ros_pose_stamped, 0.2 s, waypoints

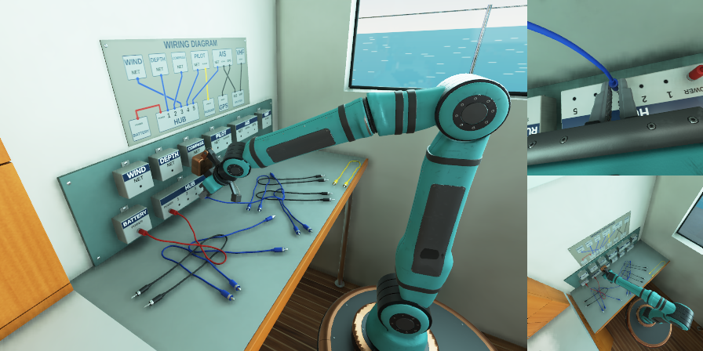R 712 106 67, 71 0 -71, 0 100 -1, 11. Camera 107 696 531, 47 -76 -44, -86 -51 -4
pose: {position: {x: 0.7121, y: 0.1059, z: 0.0670}, orientation: {x: -0.003, y: 0.924, z: -0.003, w: 0.384}}
gripper: {position: 0.0114}

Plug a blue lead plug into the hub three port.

pose: {position: {x: 0.7181, y: 0.1050, z: 0.0677}, orientation: {x: -0.002, y: 0.924, z: 0.001, w: 0.383}}
gripper: {position: 0.0000}
